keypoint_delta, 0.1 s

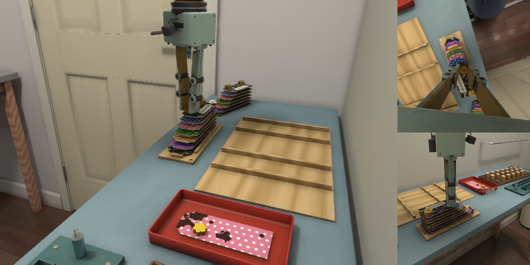R -24 273 815, 0 100 0, -66 0 75, 27. Camera 1302, 0 41 91, 100 -1 0

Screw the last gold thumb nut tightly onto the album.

R500500500481500501518500500
